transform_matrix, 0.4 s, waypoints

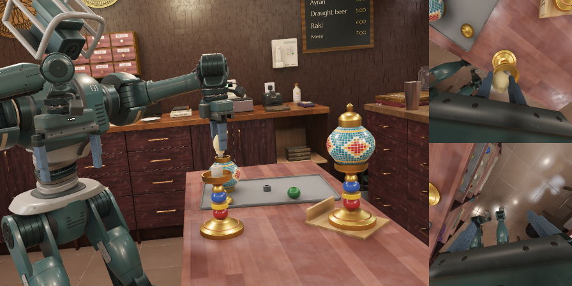R 402 -200 250, 0 0 -100, 0 -100 0, 110. L 496 176 232, -1 1 -100, 89 -45 -1, 31. Base. Camera 1161 -618 430, -64 75 -18, 77 64 -8
right matrix: 1.000 -0.001 0.001 0.402 -0.001 -1.000 0.000 -0.200 0.001 0.000 -1.000 0.250; gripper: 0.110
left matrix: 0.448 0.894 -0.006 0.496 0.894 -0.448 0.010 0.176 0.007 -0.010 -1.000 0.232; gripper: 0.031
base: 0.000 0.000 0.000

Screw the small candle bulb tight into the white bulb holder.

right matrix: 1.000 -0.001 0.000 0.402 -0.001 -1.000 0.001 -0.200 0.000 -0.001 -1.000 0.249
left matrix: 0.186 0.983 -0.003 0.504 0.982 -0.186 0.013 0.137 0.012 -0.006 -1.000 0.238; gripper: 0.028
